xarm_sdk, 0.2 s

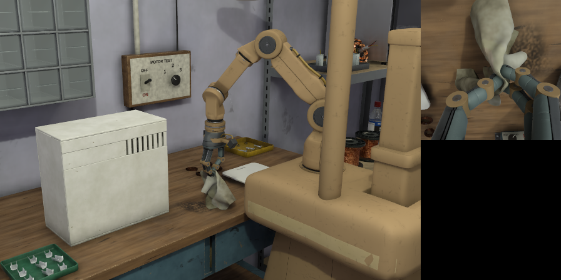R 335 142 98, 0 1 -100, 0 100 1, 0, tips 0 6 119, 10 15 121, -10 12 124. Camera -624 1014 578, 72 -64 -28, -67 -75 0
arm.set_servo_cartesian([334.9, 141.9, 98.3, 179.4, -0.2, 180.0])
arm.set_gripper_position(0)
arm.move_thumb(0.0, 6.3, 118.7)
arm.move_index(9.7, 15.1, 120.5)
arm.move_middle(-9.7, 12.0, 123.6)

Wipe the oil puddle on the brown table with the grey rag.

arm.set_servo_cartesian([339.5, 131.6, 62.2, 179.9, 0.0, 180.0])
arm.move_thumb(0.0, 26.4, 102.0)
arm.move_index(9.7, 3.9, 116.5)
arm.move_middle(-9.7, -15.7, 109.4)
